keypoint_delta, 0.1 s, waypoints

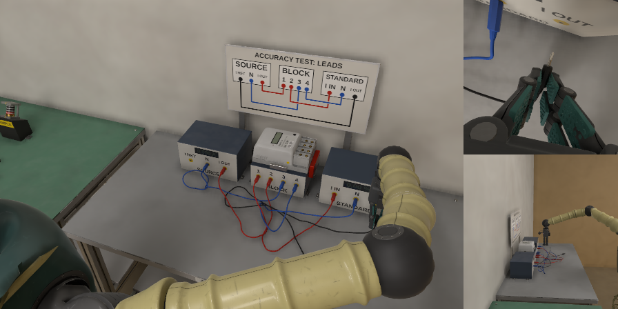R 413 909 821, -1 100 0, 93 1 -37, 11. Base. Camera 975, -2 61 79, 100 4 0

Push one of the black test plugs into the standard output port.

R505499510510501495490501503 B500500500
